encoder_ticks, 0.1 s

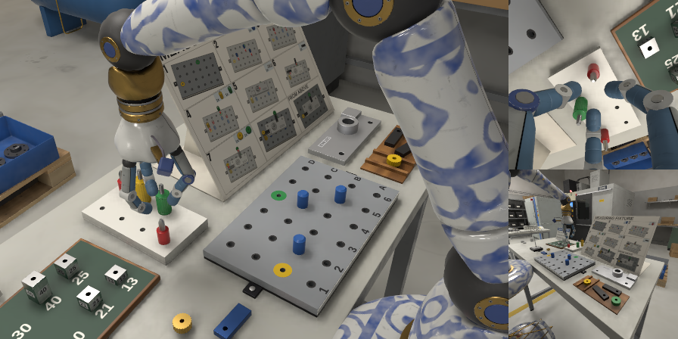R joints -12 24 -9 93 4 64 -27, 530 47 114, -1 0 -100, 87 49 0, 30, tips 0 -23 146, 20 11 146, -20 12 146. Torso joints 471. Base. Camera 85 442 593, 45 -67 -60, -83 -55 -1
1907,2317,1948,3103,2093,2779,1741,30,0,-23,146,20,11,146,-20,12,146,471,0,0,2048

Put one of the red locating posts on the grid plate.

1907,2317,1948,3107,2093,2774,1740,30,0,-23,146,20,12,146,-20,11,146,471,0,0,2048
